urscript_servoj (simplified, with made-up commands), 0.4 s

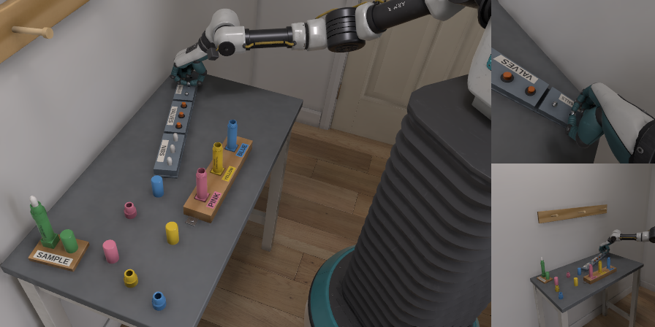R joints 20 45 60 35 -49 12, 471 -643 25, 0 0 -100, 87 -50 0, 1, tips 18 34 106, 19 57 108, 7 43 70, -10 40 61, -21 39 56. Torso joints 343. Base. Camera 817 430 833, -32 -63 -71, -91 41 5
servoj([0.3494, 0.7883, 1.0407, 0.6188, -0.8565, 0.2035])
rq_move(252)
set_thumb([0.018, 0.034, 0.106])
set_index([0.019, 0.057, 0.108])
set_middle([0.007, 0.043, 0.070])
set_ring([-0.010, 0.040, 0.061])
set_little([-0.021, 0.039, 0.056])
set_torso([0.343])
set_base([0.000, 0.000, 0.0000])

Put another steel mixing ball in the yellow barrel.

servoj([0.2429, 0.8109, 1.3267, 0.5758, -0.9896, 0.3416])
rq_move(255)
set_thumb([0.018, 0.035, 0.105])
set_index([0.019, 0.055, 0.106])
set_middle([0.007, 0.044, 0.067])
set_ring([-0.010, 0.041, 0.060])
set_little([-0.021, 0.040, 0.055])
